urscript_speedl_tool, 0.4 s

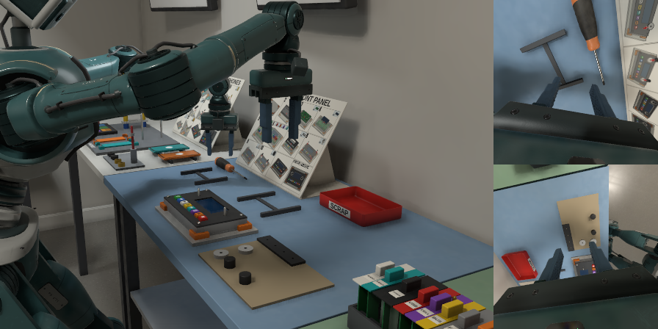R 62 219 977, 0 100 0, -86 0 -51, 50. L -85 419 1618, 0 100 0, 99 0 -10, 56. Base. Camera 507, 0 27 96, 100 0 0

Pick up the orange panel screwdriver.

speedl(in_tool([0.000, 0.000, 0.000, 0.00, 0.00, 0.00]), a=5) # right
rq_move(140) # right
speedl(in_tool([0.197, 0.020, 0.020, 0.00, 0.01, -1.27]), a=5) # left
rq_move(125) # left
set_base([0.000, 0.000, 0.000])
